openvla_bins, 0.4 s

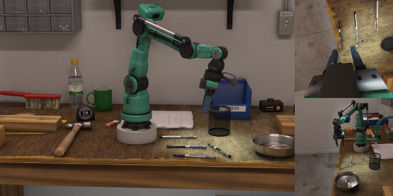R 183 30 1556, -21 93 29, 8 -28 96, 34. Camera 1456, -1 -97 -24

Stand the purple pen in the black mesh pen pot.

138 184 127 129 140 161 114
